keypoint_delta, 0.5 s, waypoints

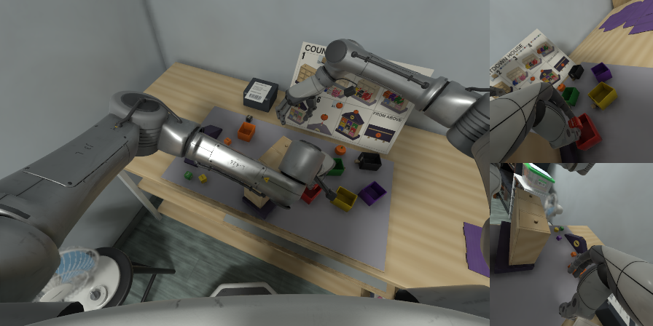R 167 546 551, 0 100 0, -100 0 -6, 60, tips 12 13 134, 25 89 135, 7 89 136, -11 43 71. L 208 595 335, 0 100 0, -72 0 -69, 8, tips 16 -33 134, 17 -66 135, 7 -49 68, -11 -46 61. Base. Head -2 55. Camera 686, 0 83 56, 100 0 0

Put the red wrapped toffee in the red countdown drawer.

R500500500505500500496500500t500500500i501500500m500500500r500500500 L498528503506500506494500494t501494498i500504498m500500500r500500500
